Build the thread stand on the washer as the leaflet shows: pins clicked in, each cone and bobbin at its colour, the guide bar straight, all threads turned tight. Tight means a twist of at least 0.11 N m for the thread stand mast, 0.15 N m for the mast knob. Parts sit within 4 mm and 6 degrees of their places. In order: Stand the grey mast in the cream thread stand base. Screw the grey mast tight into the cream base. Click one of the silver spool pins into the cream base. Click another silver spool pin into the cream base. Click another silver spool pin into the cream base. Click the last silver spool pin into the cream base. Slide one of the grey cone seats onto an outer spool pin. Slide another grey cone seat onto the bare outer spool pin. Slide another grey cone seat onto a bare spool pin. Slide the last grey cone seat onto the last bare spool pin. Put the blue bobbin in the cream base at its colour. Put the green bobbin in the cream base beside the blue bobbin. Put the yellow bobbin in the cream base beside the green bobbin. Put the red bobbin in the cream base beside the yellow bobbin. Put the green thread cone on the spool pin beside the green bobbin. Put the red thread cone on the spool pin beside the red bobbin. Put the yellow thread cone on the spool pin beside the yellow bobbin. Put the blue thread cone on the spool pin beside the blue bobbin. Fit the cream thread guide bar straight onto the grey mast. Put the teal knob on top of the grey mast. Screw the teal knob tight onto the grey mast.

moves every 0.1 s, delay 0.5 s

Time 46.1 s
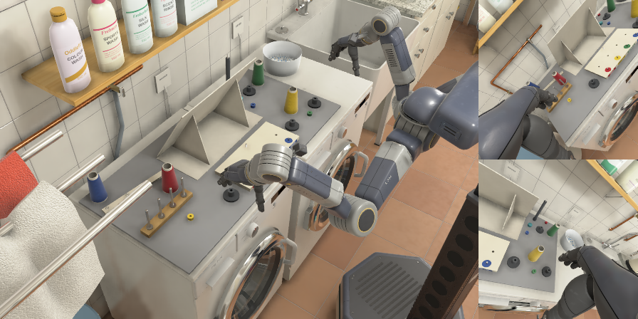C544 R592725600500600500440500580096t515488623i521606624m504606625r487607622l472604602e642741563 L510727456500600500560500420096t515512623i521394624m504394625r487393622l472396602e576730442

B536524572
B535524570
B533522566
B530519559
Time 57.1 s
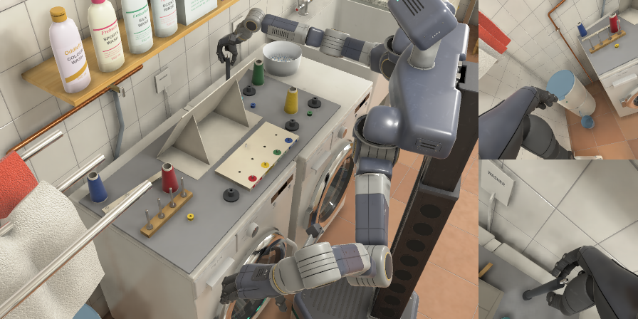C544 R494764668500600500418500558026t515527625i524567625m506567625r490540566l478539560e591723633 L515728385500600500593500462096t515512623i521394624m504398625r487395622l472396602e579730405

hold
R502500500t500506500i500496500m500495500 L498501507t500492501i500508501m500500499r500500499l500499497
R501502500 L493505518t500488501i500511501
Rt500506500i500496500m500495500 L486509530t500486501i500513501
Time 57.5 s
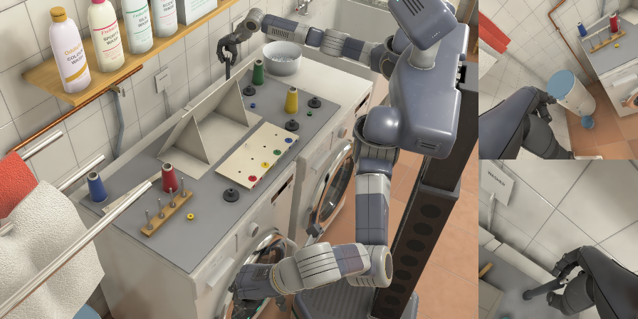C544 R494764668500600500418500558026t515527625i524567625m506567625r490540566l478539560e591723633 L515728385500600500593500462072t515512623i516396624m506455579r490460575l479462577e579730405

R501501500t500505500i500496500m500495500 L480512540501500500500t500487500i500514500
Rt500505500i500496500m500495500 L477513545t500487500i500513500
Rt500500499i500495500m500499500 L475513546502500500500t500487500i500512500
Ri500495500 L474514545503500500500t500488500i500512500e485513512
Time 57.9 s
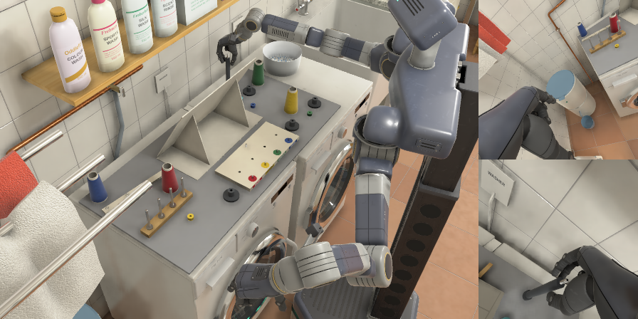C544 R494764668500600500418500558023t515528625i524567625m506566625r490540566l478539560e591723633 L514728386500600500593500462068t515510624i515397625m506457575r490460566l478461561e579731406

Rt500510497i499498499m500495498r500500499l501500499 L473514544503501500500t500490500i500512500
Rt501518495i499496498m500492497r500500497l501500497 L473514544503501500500t500491500i500512500
Rm500492497 L472514543503500500500t500491500i500509500
R502494500i499494498r500500497l501500497 L471514542503500500500t500491500i500505500
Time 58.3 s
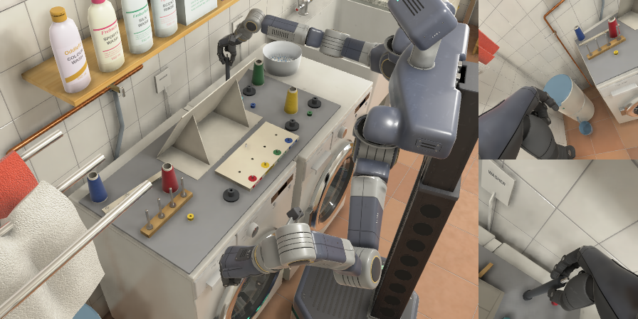C544 R494765668500600500418500558013t515533625i524561625m506560626r490540566l478539560e591724633 L505734402501600501593500462041t515492624i515416625m506456574r490460566l478461560e574739410

R502485500r500500497l501501497 L470514542503501500500t500499499i500503499
R503481499m499491496r500500497 L469515541504501500500t500493498i501510498m500500498r500499498l501500498e481503514
R508485498500497500500r500500497l500500498 L469516540504501500500t500499500i500501500m499500500r500499500l501500500
R518490494500492500500t501516495i499492498m500490496r500500497l500500498e517502510 L469516538504501500500t501492499i501506499m500500499r500500499l500500499
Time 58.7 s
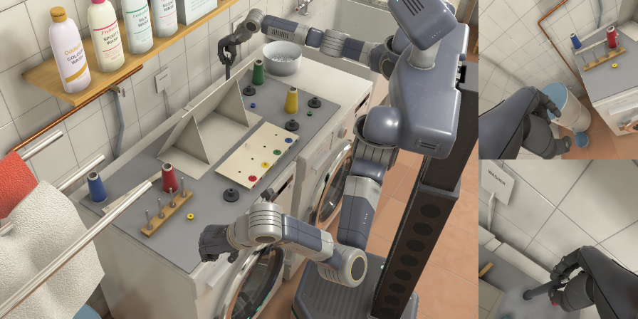C544 R494765668500600500418500558011t515534624i524560625m506560626r490540565l479539559e591724633 L493740422501600505592501462020t515479624i515431625m506457574r490460566l478461560e567744416

R529492489500486500500t502518494i498491497m500489495l500500498e531509514 L468516538504501500500t500501501i499496501m500500501r500500501l500500501
R539493486500480500500t502520493r500501498l500501498e539514514 L468517538503500500500t500497499i500502499
R544494482499476500500r500501498e541516511 L467517538503500501500t499503501i499496501m500500501
R545494479499474500500l500501499e538516507 L467518536503501501500i499497501
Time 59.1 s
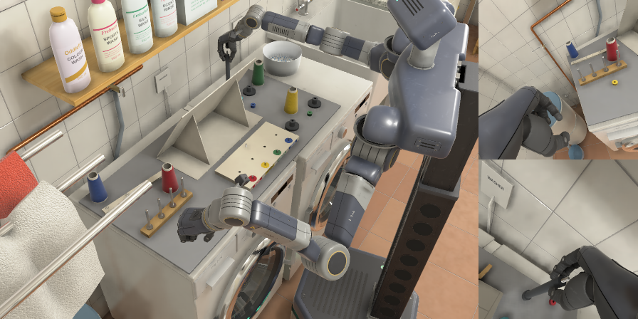C544 R494760668500600500418500558010t515535624i524560625m506560626r490540561l479540555e592722634 L478747441502599510592502461009t515472624i516439625m506457574r490460565l479461559e558747423

R543493477499473500500i499490496r500501499l500501499e534513504 L466520534503501500500
R541492475499472500500e529510502 L465522534
R539491473500471499500e523508501 L466522533501500501500
R535490471500470499500i498491497r499501499e516505500 L470520528501500501500
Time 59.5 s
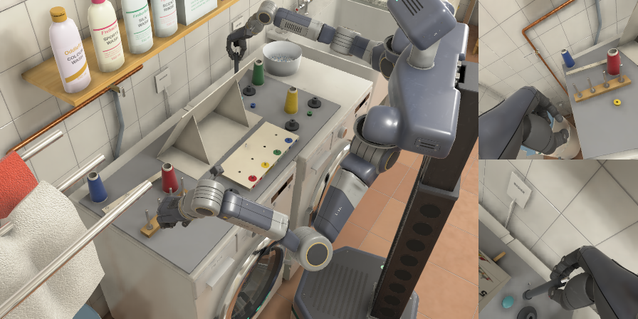C544 R506757664500600501408500540009t516535624i524560625m506560626r490540558l479540552e605726640 L464755458504599516592503460005t515468624i516440625m506457574r490460566l479461559e549747431

R530489469499469500500e510502500 L477516521501500501500
R524490467499468500500e502498501 L484511514
R517490466499468499500 L491507508
R510491465499469499500 L495502504
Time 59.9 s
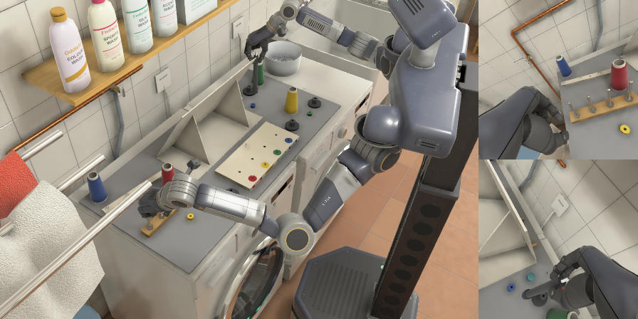C544 R524754654499600500400499501009t516536624i524560625m506560626r490541557l478541551e621732642 L448764474505598519591504459008t515470624i515437626m506456574r490459566l479461560e539744440

R503494464499469499500
R497496463499469500500 L501500499
R493497463500469500500e469490498
R489499463500469500500e465488496
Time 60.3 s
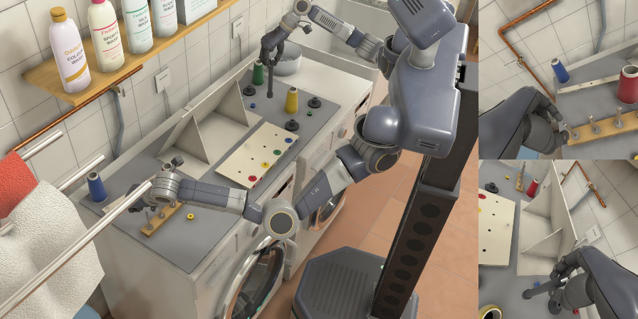C544 R537750641499600501410500455009t516536624i524560625m506560626r490542556l478542551e627734642 L437772485505598521591504458008t515470624i515437626m506456574r490459566l479461560e532741449

R486501463500469500500
R483502463500469500500
R480503462500469500500e456479487
R478504462500470500500e455476483
